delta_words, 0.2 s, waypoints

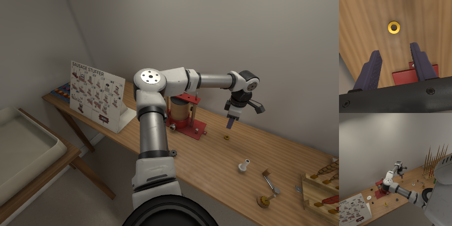R 293 501 438, 4 100 -3, -50 0 -87, 44. Base. Camera 617, 0 70 71, 100 0 0

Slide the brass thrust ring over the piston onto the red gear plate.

R right 12 down 33 near 5 tipaway 1 tipleft 1 B500500500
